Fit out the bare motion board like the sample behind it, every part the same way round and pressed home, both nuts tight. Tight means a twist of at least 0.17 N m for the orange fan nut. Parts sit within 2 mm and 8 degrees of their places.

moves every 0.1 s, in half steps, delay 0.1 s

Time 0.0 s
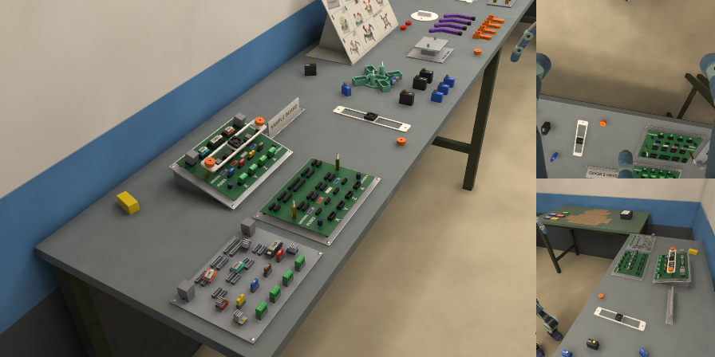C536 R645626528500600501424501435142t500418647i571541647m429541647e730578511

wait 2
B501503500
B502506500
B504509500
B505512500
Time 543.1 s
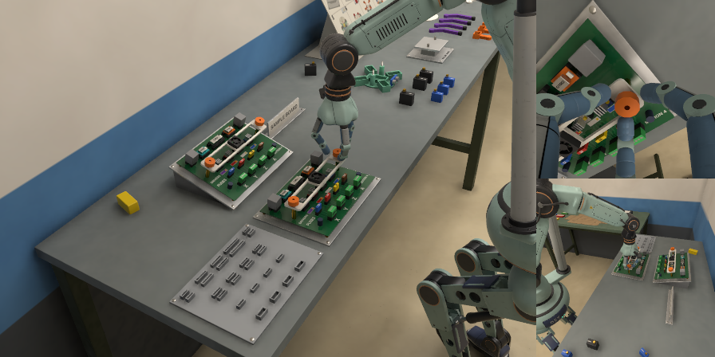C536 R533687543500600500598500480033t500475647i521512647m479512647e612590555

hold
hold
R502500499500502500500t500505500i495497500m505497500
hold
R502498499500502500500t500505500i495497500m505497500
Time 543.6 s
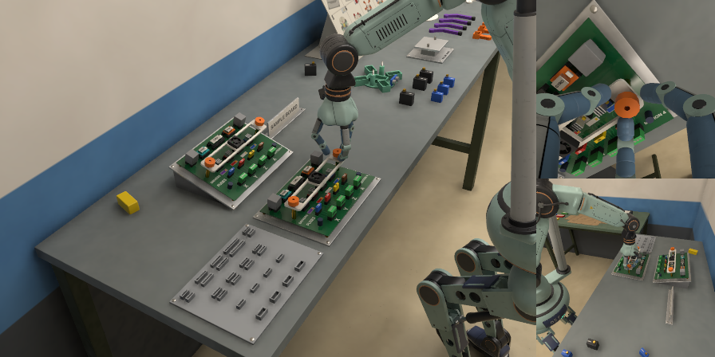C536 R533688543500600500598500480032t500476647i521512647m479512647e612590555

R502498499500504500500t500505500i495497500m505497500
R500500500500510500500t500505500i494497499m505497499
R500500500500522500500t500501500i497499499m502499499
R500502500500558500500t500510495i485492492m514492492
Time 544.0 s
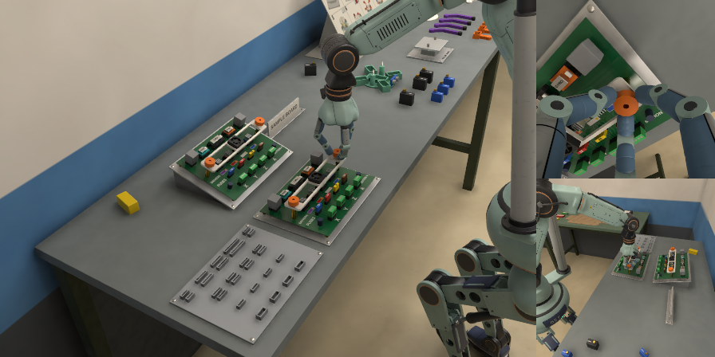C536 R533687542500600500597500476021t500482647i517509648m484509648e612590555

R500502500500594500500t500519489i474486482m525485482
R500500500499612498500t500526484i467482474m532481475
R500500500499616498500
R500498500502614499500t500524485
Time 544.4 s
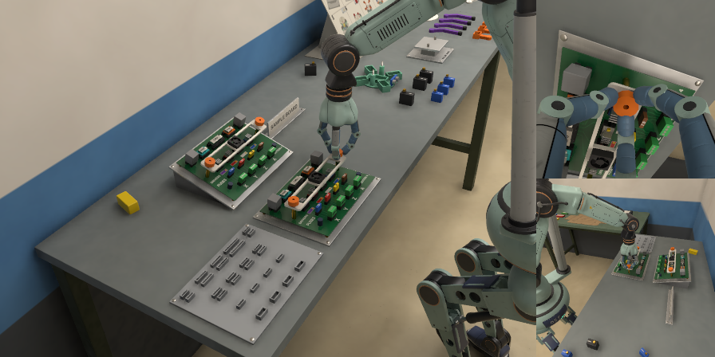C536 R533688542500600500574500433018t500483646i515508647m485509646e612590555

R500498500502614499500i468483476
R500498500499614498500
R500498500499616498500
R499498498500614500500
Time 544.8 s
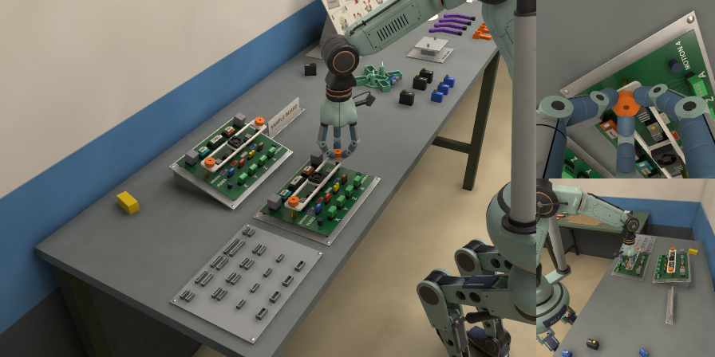C536 R533688543500600500485500401017t500484646i515508646m486509646e612590555

R499498498500614500500
R499498498500614500500
R499498498499614498500
R499498498499614498500
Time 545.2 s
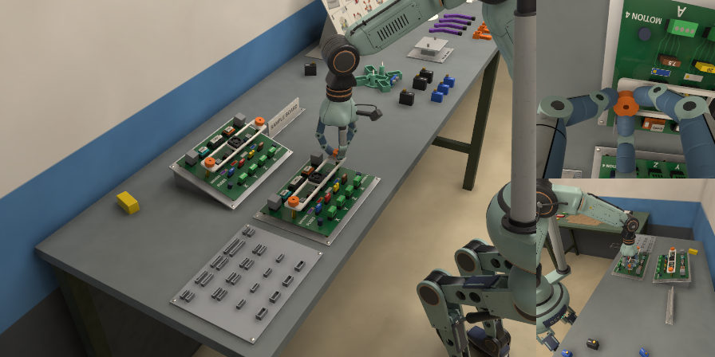C536 R533688542500600500415500447017t500484646i515508646m486509646e612590555

R498498501502616499500
R497498500502616499500
R499498498500614500500
R500498500500616500500
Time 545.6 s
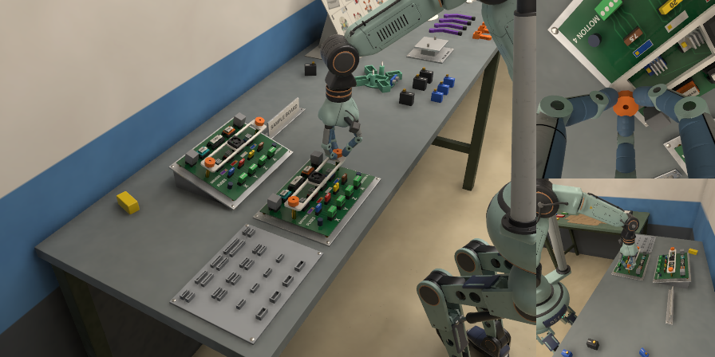C536 R533688542500600500405500530017t500483646i515508646m486508646e612590555

R498498501500616500500
R498498501500614500500
R498498501500614500500
R498498501500616500500
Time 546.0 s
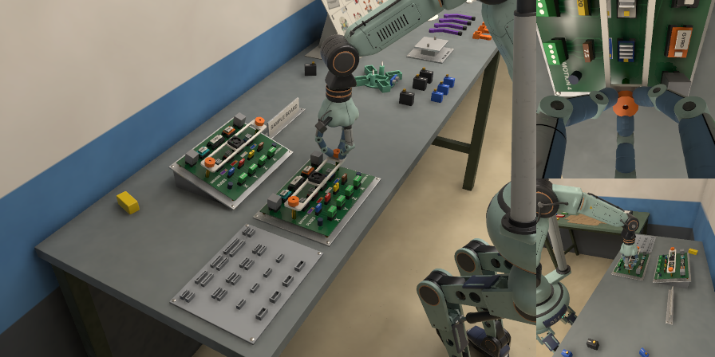C536 R533688542500600500461500592017t500483646i515508646m485508646e612590555

R500498500500614500500
R500498500500614500500
R498498501500614500500m530482477
R498498501500616500500
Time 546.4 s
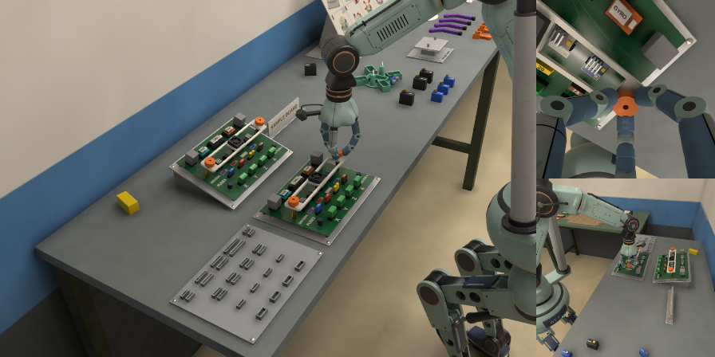C536 R533688542500600500545500589017t500483646i515508646m485508646e612590555

R500498500500608500500
R500498500500566500500
R500498500500524500500
hold
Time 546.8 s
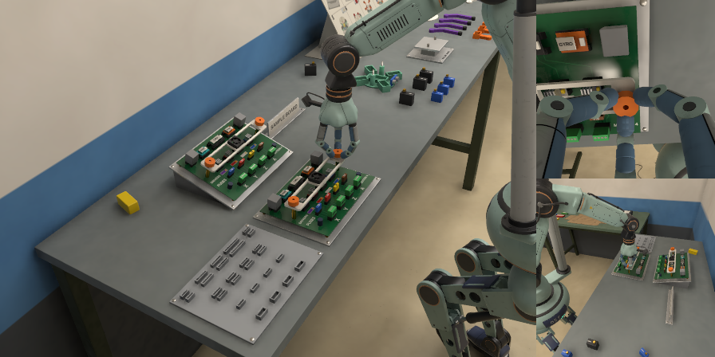C536 R533688542500600500592500538017t500484646i515508646m485508646e612590555

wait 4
R500496500
hold
hold
Rt500513494i482491490m517490491
R500496500500498500500t500499500i499500500m501500500
R500496500500494500500t500498500i502501500m498501500
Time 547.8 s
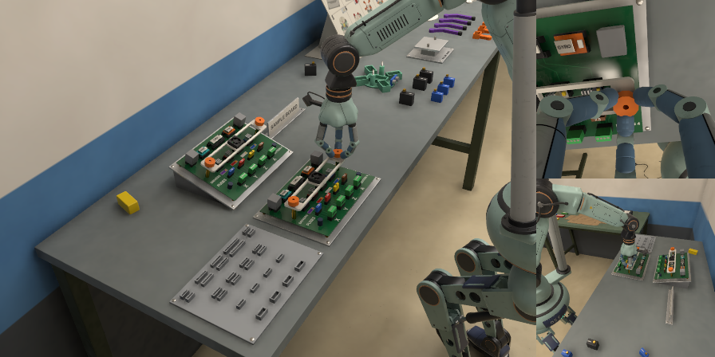C536 R533688542500600500593500537018t500483646i515508646m485508646e612590555

R500498500500484500500t500496500i503502500m497502500
R500500500500446500500t500495500i505503499m495503499
R500500500500406500500t500494500i505503499
R502500499498388501500t500497501i503502500
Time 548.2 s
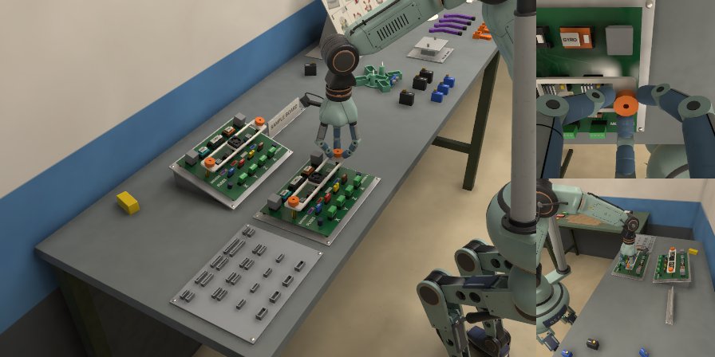C536 R533687542500600500584500554026t500479646i518511647m482510647e612590555

R503500500498384501500t500499500m499501500
R501500502500382500500
R500500500500382500500
R500502500500384500500
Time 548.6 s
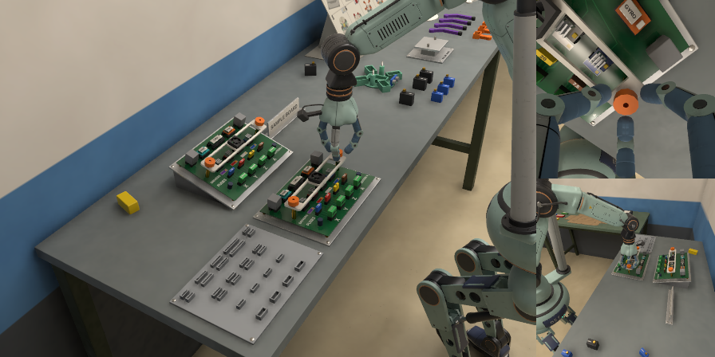C536 R533687542500600500513500599033t500476646i521513647m479512646e612590555

R500500500500382503500
R500500500500382503500
R500500500500384500500
R500500500500384500500
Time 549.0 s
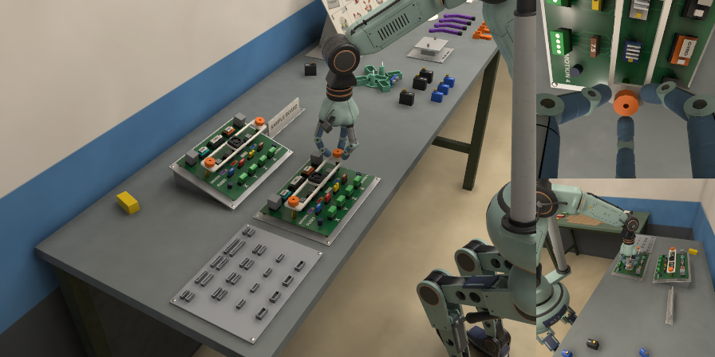C536 R533687542500600500431500572033t500476646i521513647m479512646e613590555

R500500500500382500500
R500500500500384500500
R500500500500382500500
R500500500500384503500
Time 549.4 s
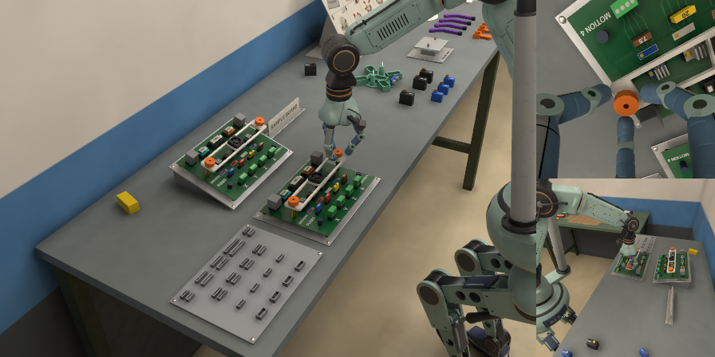C536 R533687542500600500400500493033t500476646i521513647m479512646e612590555

R500500500500384503500
R500500500500382500500
R500500500500382500500
R500500500501384502500
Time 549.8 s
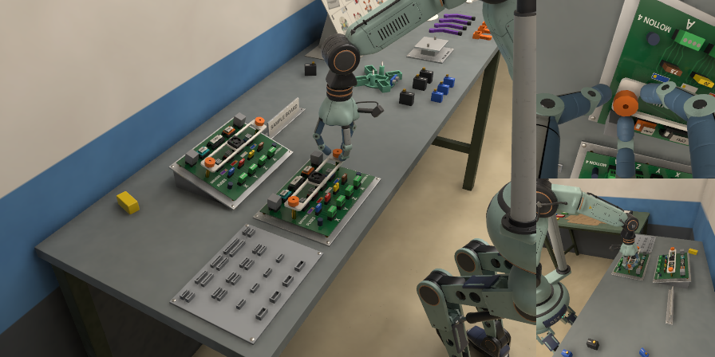C536 R533687542500600500443500418033t500476646i521513647m479512646e612590555

R500500500501384502500
R500500500500382500500
R500500500500384500500
R500500500498384501500
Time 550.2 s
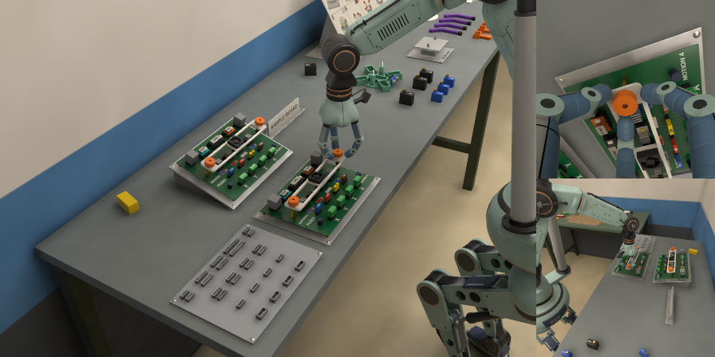C536 R533687542500600500527500404033t500476646i521513647m479512646e612590555

R500500500498382501500
R500500500501382502500
R500500500501392502500
R500500500500432500500
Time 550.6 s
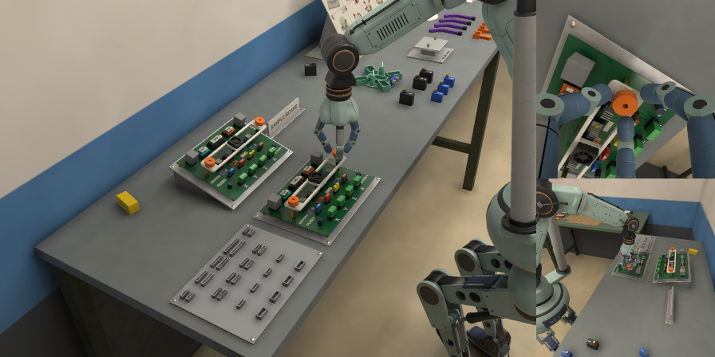C536 R533687542500600500592500460033t500476646i521513647m479512646e612590555

R500500500500476500500
R500500500
hold
hold
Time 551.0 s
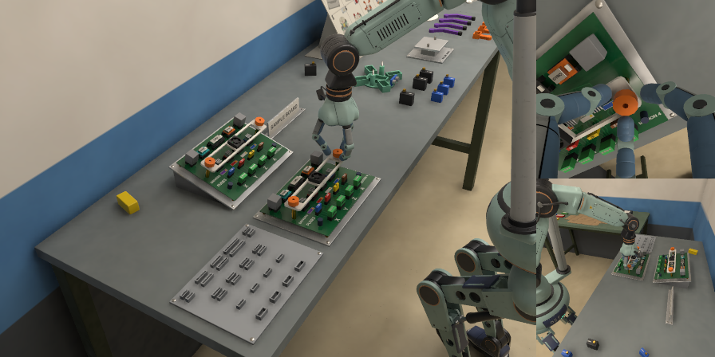C536 R533687542500600500599500490033t500476646i521513647m479512646e612590555

hold
hold
R500502500
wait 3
Rt500504500i496497500m504498500
R500500500500502500500
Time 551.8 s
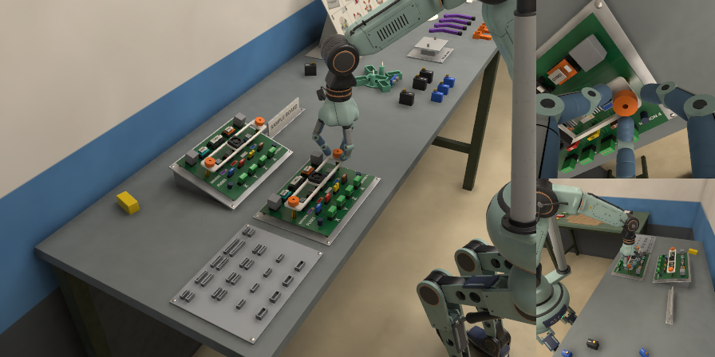C536 R533688542500600500599500489033t500476646i521513647m479512646e612590555

R500500500500504500500t500504500i495497500m504498500
R500500500500504500500t500504500i495497499m504498500
R500500500500510500500t500504500i495497500m504498500
R500500500500522500500t500499500i499500500m504498500
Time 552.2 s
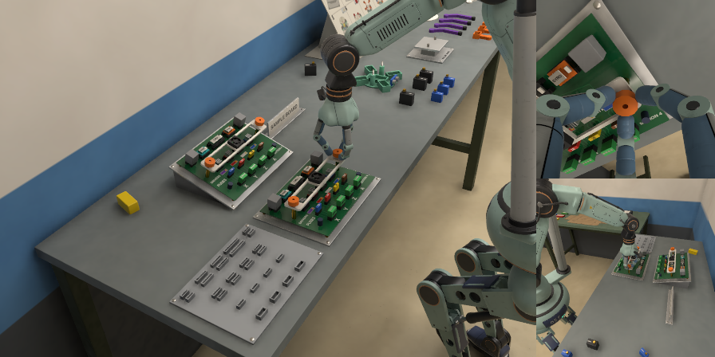C536 R533688542500600500599500487023t500480646i517510647m483510646e612590555

R500502500500558500500t500504498i494496497m506496497
R500502500500596500500t500515493i481490488m517489489
R498500501500612500500t500524487i471484479m527483480
R498500501499614498500t500525485i468484476m529482477
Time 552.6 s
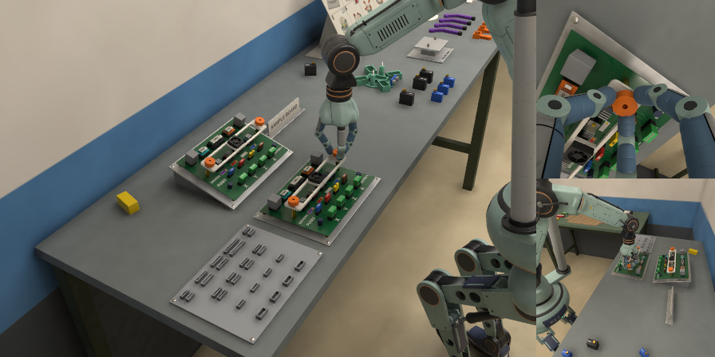C536 R533688542500600500585500447019t500482646i516508646m485509646e612590555

R500500500499616498500
R500498500502616499500t500523486
R500498500502618499500m528481478
R500498500500616500500
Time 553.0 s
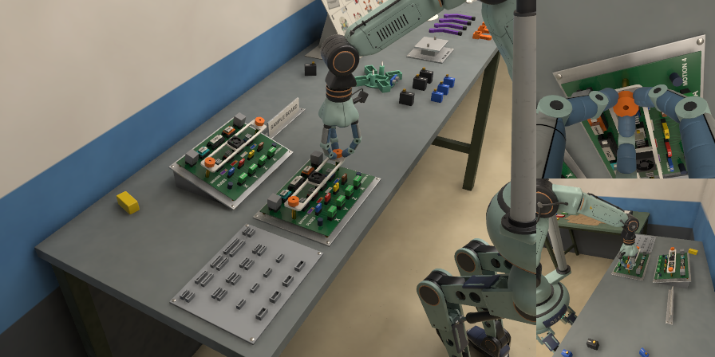C536 R533688542500600500514500401017t500484645i515508646m486510646e612590555

R500498500500616500500
R500498500499616498500
R500498500499616498500
R500498500500618500500
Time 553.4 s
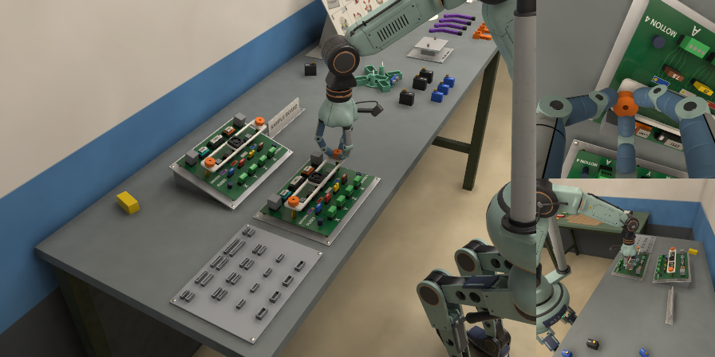C536 R533688542500600500433500426017t500483645i514508646m486509646e612590555

R500498500500616500500
R500498500499616498500
R498498501499618498500
R500498500502616499500
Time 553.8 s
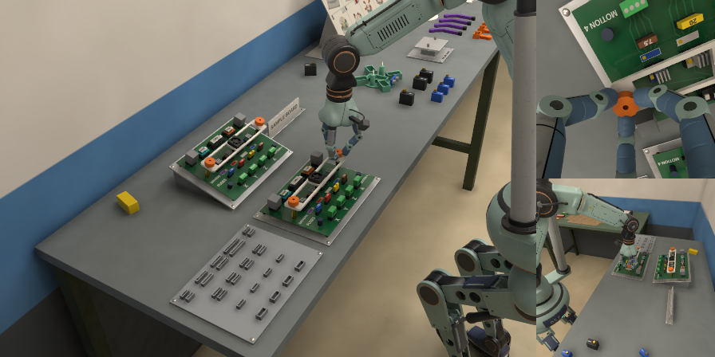C536 R533688542500600500400500505017t500483645i514508646m486509646e612590555

R500498500502616499500
R500498500499614498500
R501498502499616498500
R501498502500618500500
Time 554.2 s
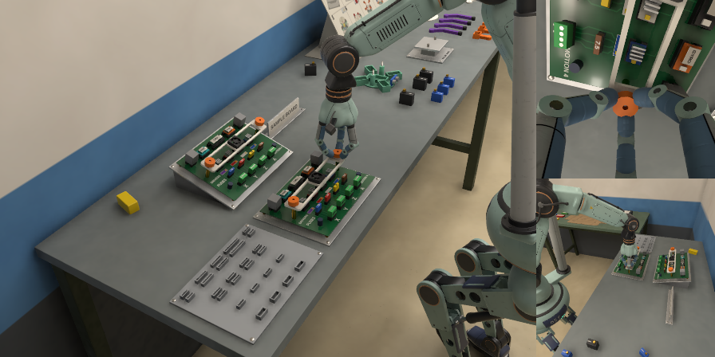C536 R533688542500600500439500579017t500483645i514508646m485509646e612590555

R500498500500616500500
R500498500500616500500
R500498500500616500500
R500498500500616500500
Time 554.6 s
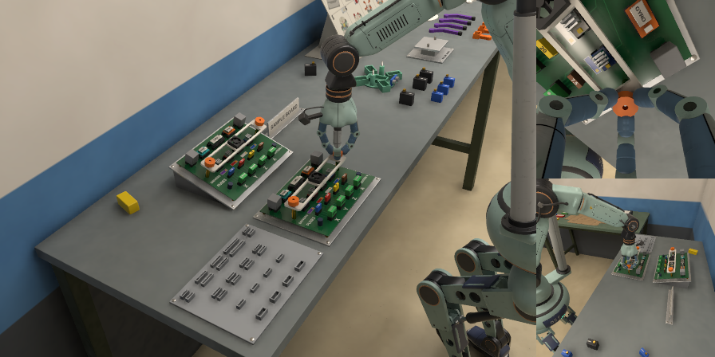C536 R533688542500600500523500597017t500483645i514508646m485509646e612590555

R500498500499616498500
R500498500499608498500
R500498500500568500500
R500498500500524500500
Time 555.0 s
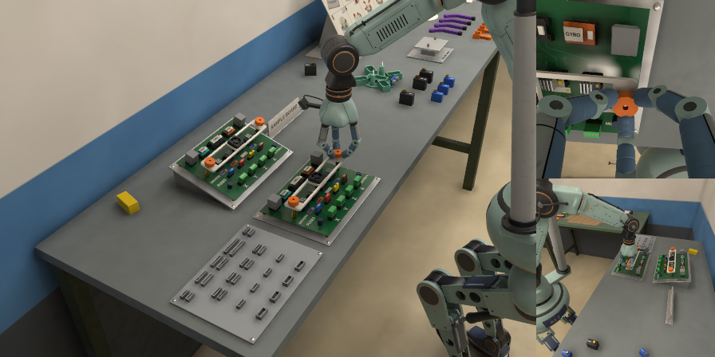C536 R533688542500600499588500547017t500483645i514509646m485509646e612590555

Rt500521489i473484480m527483480
Rt500516492i478488486m521486486
hold
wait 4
Rt500509496i488493494m511493494
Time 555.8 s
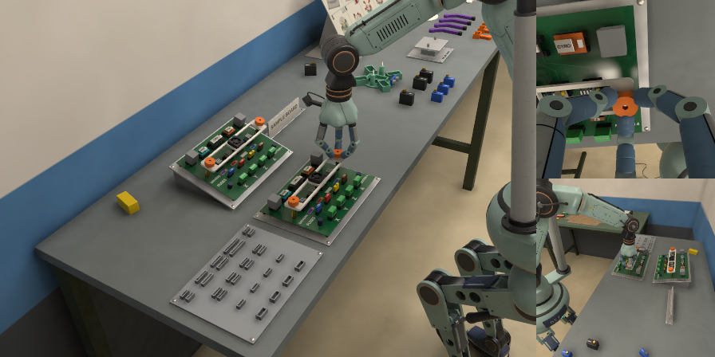C536 R533688543500600499593500538018t500483646i514508646m485509646e612590555

R499498498500498500500t500500499i499500500m501500500
R499498498500494500500t500498500i502501500m498501500
R500498500500484500500t500496500i503502500m497502500
R500500500500446500500t500496500i503501499m497501499
R500500500501406502500
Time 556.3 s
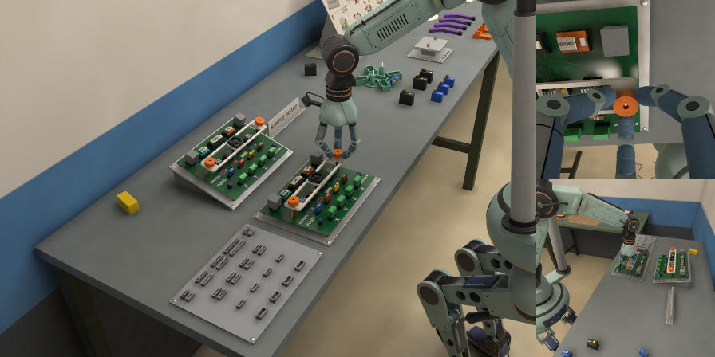C536 R533688542500600499591500541023t500481646i516510647m483510647e612590555

R500500500501388502500i503501500m498501500
R502500499500382500500t500499501m498501501
R500500500500382500500t500498501i502501501
R500500500498382501500
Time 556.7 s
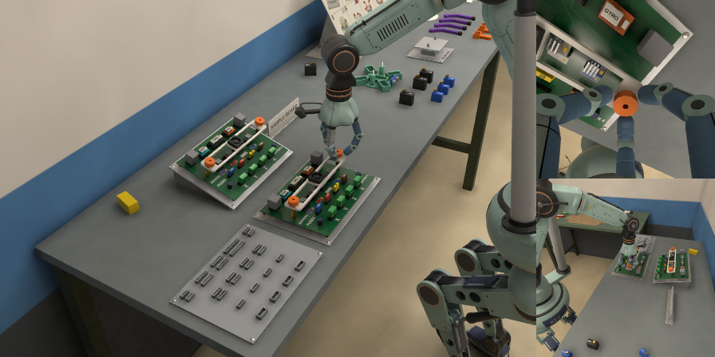C536 R533688542500600500533500594029t500477646i519511646m480511646e612590555

R501500502498382501500i501501500
R501500502500384500500
R500500500501382502500
R499500498501382502500
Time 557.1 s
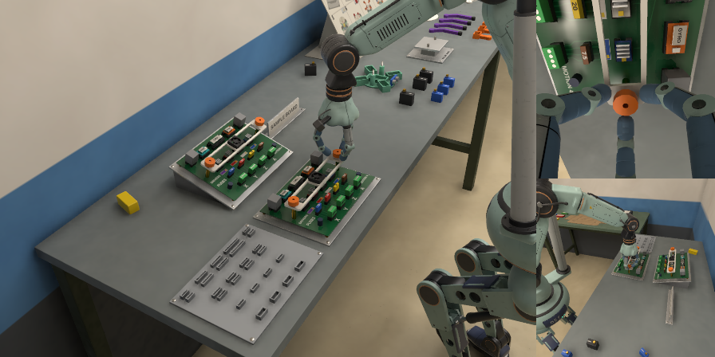C536 R533687543500600500448500585032t500476647i521512646m479512647e612590555

R500500500500382500500
R500500500500382500500
R500500500498384501500
R500500500498382501500
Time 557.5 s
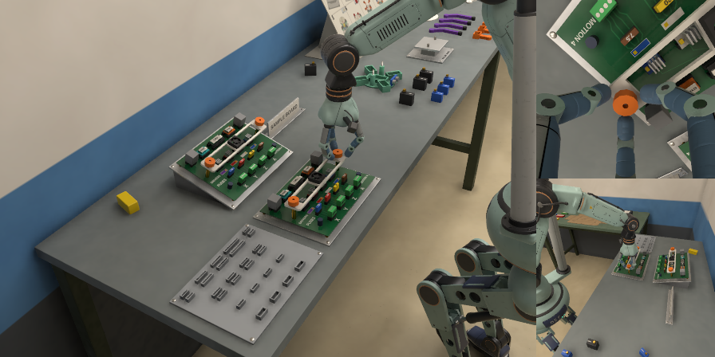C536 R533688542500600500401500514032t500476647i521512646m479512647e612590555

R500500500500382500500
R500500500501382502500
R500500500501382502500
R500500500500384500500
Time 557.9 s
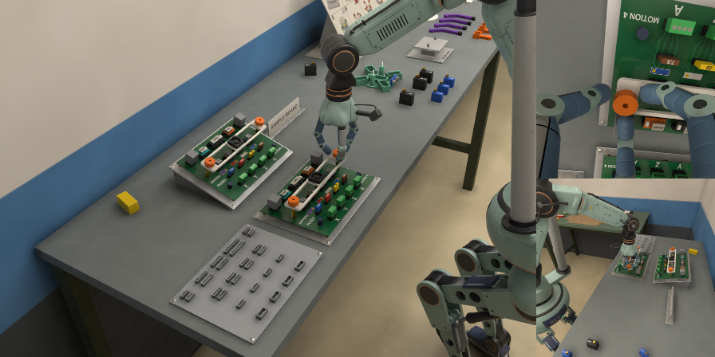C536 R533688542500600500427500431032t500476647i521512646m479512647e612590555

R500500500500384500500
R500500500500382500500
R500500500500382503500
R500500500500382503500
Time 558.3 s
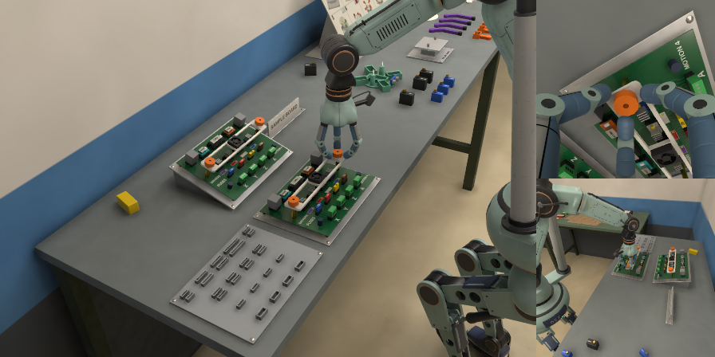C536 R533687542500600500507500400032t500476647i521512646m479512647e612590555

R500500500500382500500
R500500500500382500500
R500500500501384502500
R500500500500392503500
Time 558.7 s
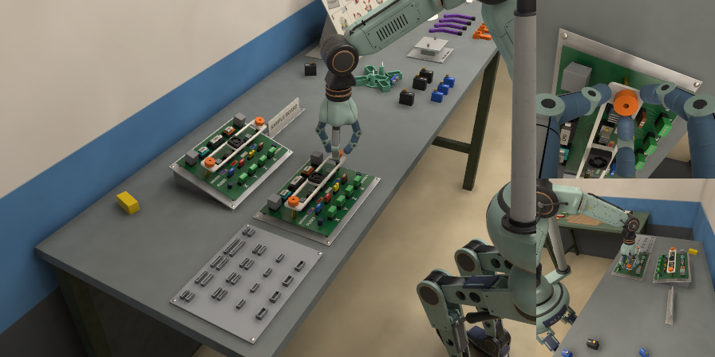C536 R533688542500600500576499434032t500476647i521512646m479512647e612590555

R500500500500432500500
R500500500500476500500
hold
hold
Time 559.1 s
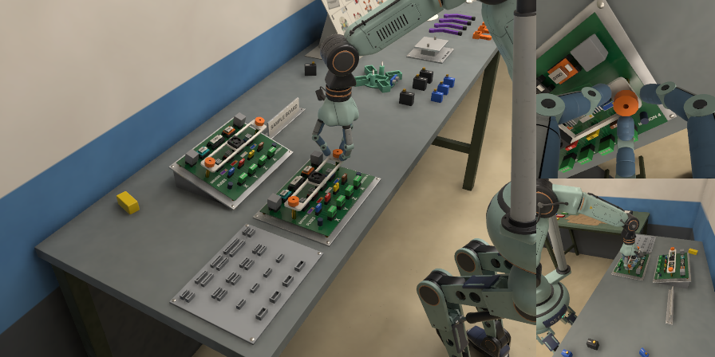C536 R533688542500600500600500492032t500476647i521512646m479512647e612590555

hold
hold
R500502500
hold
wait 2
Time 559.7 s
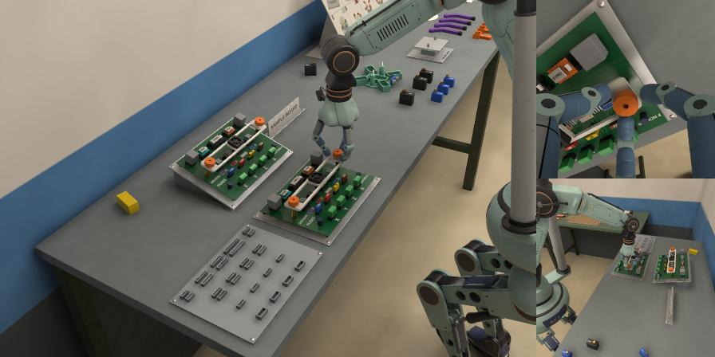C536 R533688542500600500600500492032t500476647i521512646m479512647e612590555

Rt500505500i496498500m504497500
R500500500500502500500
Rt500505500i496498500m505497500
R500500500500504500500t500505500i496497500m505498500
R500500500500510500500t500505500m505498500
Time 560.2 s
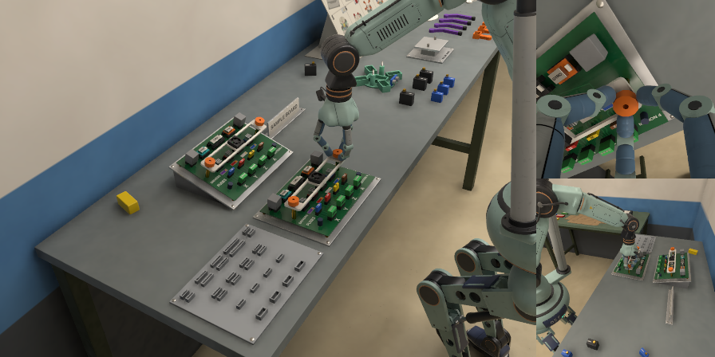C536 R533688542500600500600500490023t500481647i517510646m483509647e612590555

R500500500500522500500t500501499i500499500m502499499
R501502502500558500500t500510495i488493494m513492493
R501502502500596500500t500520489i476487484m524485483
R500500500500614497500t500527484i468483476m531481475
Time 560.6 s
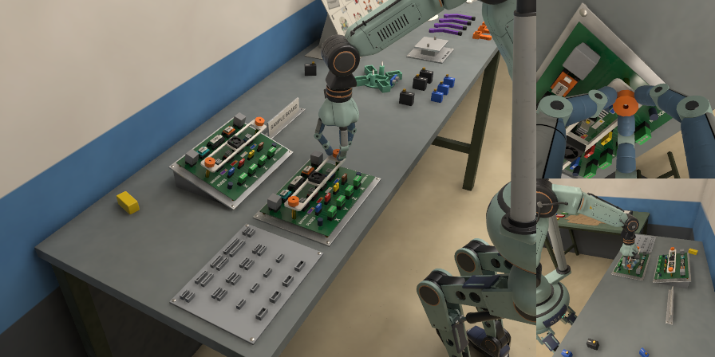C536 R533688542500600500591500459019t500482646i516509646m485509647e612590555

R500500500500618497500t500526485i470484478
R500498500500616500500t500525485
R500498500500616500500
R500498500499616498500
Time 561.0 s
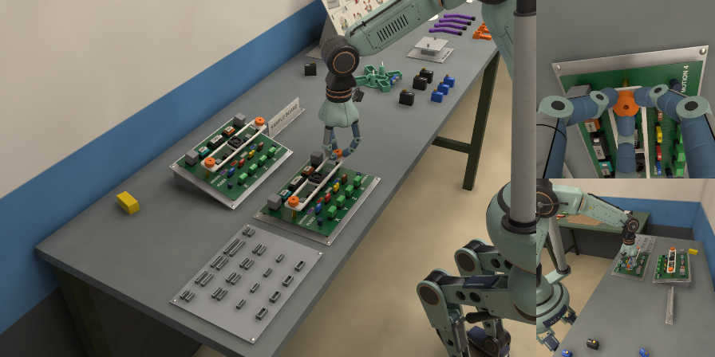C536 R533688542500600500527500404017t500483646i515509646m486509646e612590555

R500498500499618498500
R500498500502618499500
R500498500502616499500
R500498500499616498500
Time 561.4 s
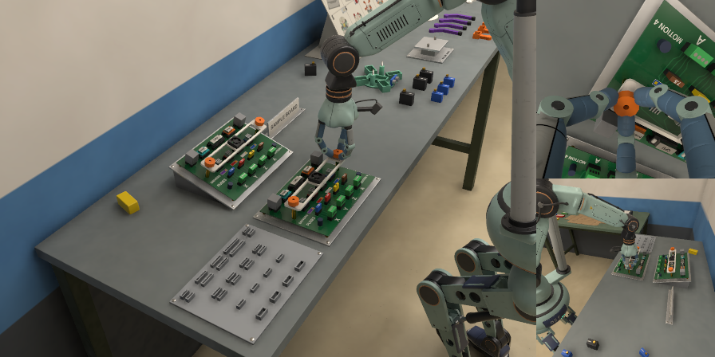C536 R533688543500600500443500418017t500484646i515509646m486509646e612590555

R500498500499618498500
R500498500500618500500
R500498500500618500500i470484478m529480477
R500498500500616500500
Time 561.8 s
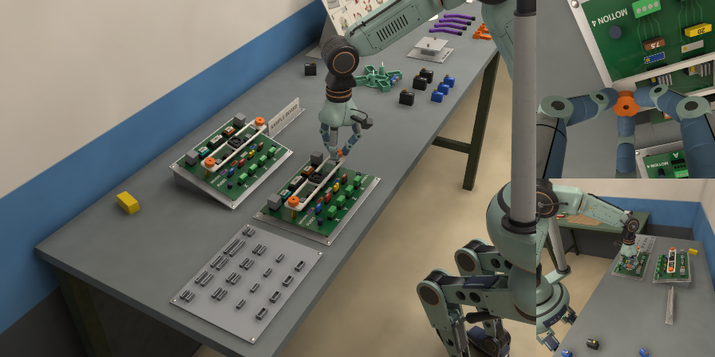C536 R533688543500600500400500492017t500484646i515509646m486509646e612590555

R500498500500616500500
R500498500500616500500
R500498500499616498500
R500498500499618498500
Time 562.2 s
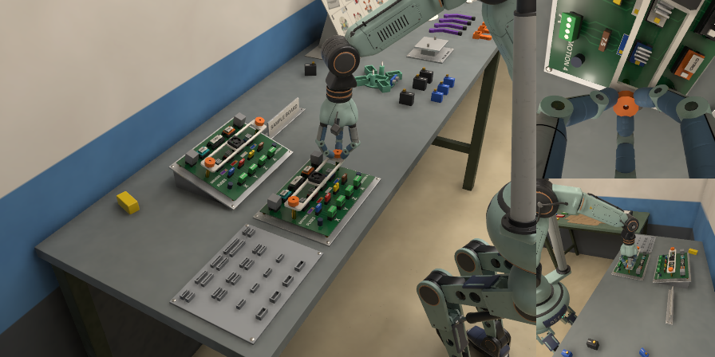C536 R533688542500600500430500571017t500484646i515509646m485508646e612590555

R500498500500618500500
R500498500500616500500
R500498500500618500500
R500498500499618498500
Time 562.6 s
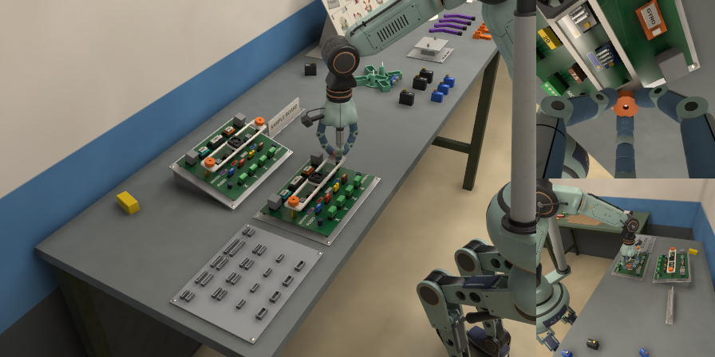C536 R533688542500600500500500600017t500483646i515509646m485508646e612590555

R500498500499618498500
R500498500502616499500
R500498500502608499500
R500498500500566500500
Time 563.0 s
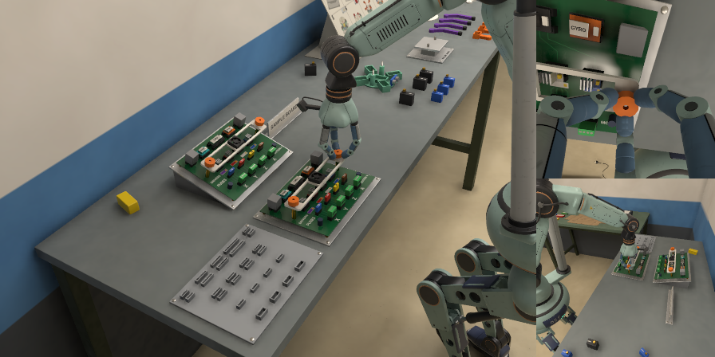C536 R533688542500600500584500555017t500484646i514509645m485508646e612590555

R500498500500524500500
hold
hold
hold
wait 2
